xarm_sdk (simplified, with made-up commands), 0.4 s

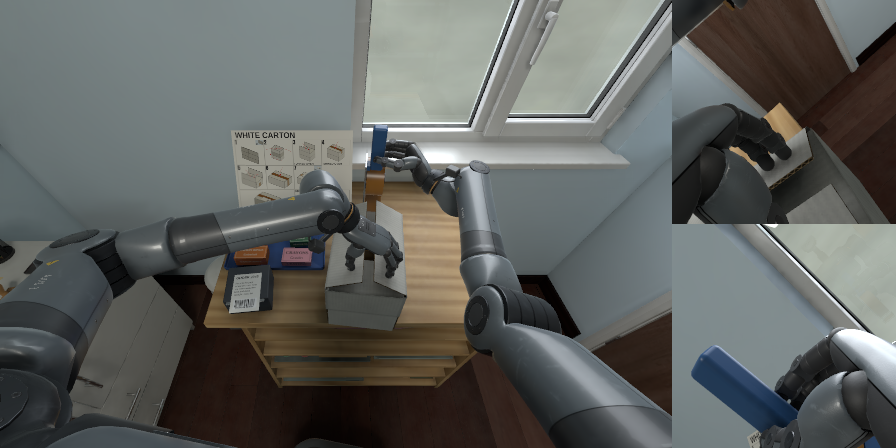R 753 2 354, -4 100 1, 98 3 22, 16, tips 18 28 123, 25 61 124, 6 60 124, -14 59 120. L 486 -5 236, -1 -1 -100, -5 100 -1, 68, tips 17 -7 124, 28 -90 125, 6 -92 125, -16 -88 121. Base. Camera 128 13 770, 66 11 -74, 16 -99 0
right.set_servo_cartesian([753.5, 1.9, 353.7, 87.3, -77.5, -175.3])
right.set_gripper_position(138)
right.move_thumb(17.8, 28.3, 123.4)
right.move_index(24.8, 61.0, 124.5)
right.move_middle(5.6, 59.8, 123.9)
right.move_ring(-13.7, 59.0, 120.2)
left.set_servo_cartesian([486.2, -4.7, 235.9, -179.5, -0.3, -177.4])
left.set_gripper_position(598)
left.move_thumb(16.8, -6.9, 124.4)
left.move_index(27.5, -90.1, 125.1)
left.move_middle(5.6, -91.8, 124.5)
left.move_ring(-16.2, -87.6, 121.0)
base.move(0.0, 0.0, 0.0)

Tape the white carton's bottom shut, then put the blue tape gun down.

right.set_servo_cartesian([752.7, 3.2, 353.8, 87.3, -77.3, -175.3])
right.set_gripper_position(9)
right.move_thumb(19.8, 60.4, 110.3)
right.move_index(22.8, 42.2, 116.6)
right.move_middle(5.6, 48.0, 118.5)
right.move_ring(-14.0, 57.5, 119.3)
left.set_servo_cartesian([485.9, -3.1, 221.3, -179.8, -0.5, -177.4])
left.set_gripper_position(514)
left.move_thumb(17.5, -12.2, 124.3)
left.move_index(27.3, -84.0, 125.0)
left.move_middle(5.6, -86.9, 124.4)
left.move_ring(-16.2, -84.0, 121.0)
base.move(-0.1, 0.0, 0.0)
